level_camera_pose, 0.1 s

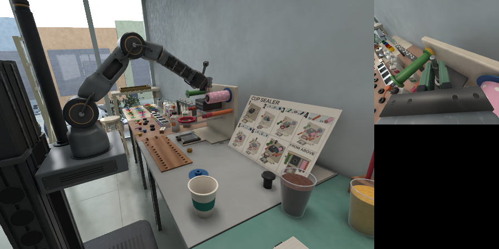R 110 116 1081, 34 25 91, 94 0 -35, 13. Base. Camera 452, -2 32 95, 100 7 0
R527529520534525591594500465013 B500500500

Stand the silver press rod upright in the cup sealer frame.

R527532520534525591594500465007
